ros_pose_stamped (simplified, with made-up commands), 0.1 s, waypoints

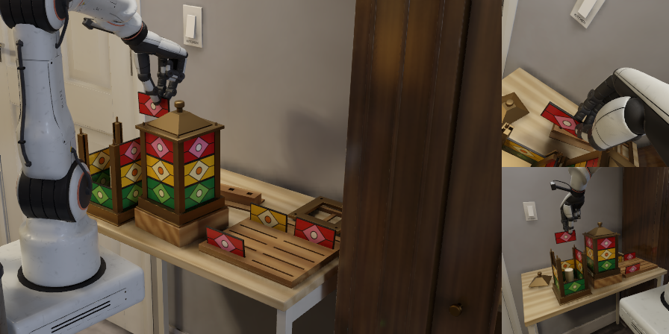R 534 254 290, 9 0 -100, 99 9 9, 0, tips 21 56 176, 33 76 178, 9 76 177, -14 61 79, -31 60 72. Base. Camera -649 -1172 850, 68 63 -38, 69 -73 1
pose: {position: {x: 0.5340, y: 0.2542, z: 0.2900}, orientation: {x: 0.672, y: 0.739, z: 0.031, w: 0.031}}
gripper: {position: 0.0000}
thumb: {thumb_x: 0.0212, thumb_y: 0.0558, thumb_z: 0.1757}
index: {index_x: 0.0331, index_y: 0.0762, index_z: 0.1780}
middle: {middle_x: 0.0089, middle_y: 0.0759, middle_z: 0.1774}
ring: {ring_x: -0.0140, ring_y: 0.0607, ring_z: 0.0794}
little: {little_x: -0.0311, little_y: 0.0598, little_z: 0.0718}
base: {forward: 0.0000, left: 0.0000, turn_left: 0.000}

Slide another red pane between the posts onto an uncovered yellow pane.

pose: {position: {x: 0.4993, y: 0.2763, z: 0.3050}, orientation: {x: 0.675, y: 0.737, z: 0.022, w: 0.021}}
thumb: {thumb_x: 0.0234, thumb_y: 0.0725, thumb_z: 0.1697}
index: {index_x: 0.0314, index_y: 0.0681, index_z: 0.1750}
middle: {middle_x: 0.0082, middle_y: 0.0676, middle_z: 0.1733}
ring: {ring_x: -0.0142, ring_y: 0.0610, ring_z: 0.0793}
little: {little_x: -0.0306, little_y: 0.0598, little_z: 0.0717}
base: {forward: 0.0001, left: 0.0000, turn_left: 0.000}
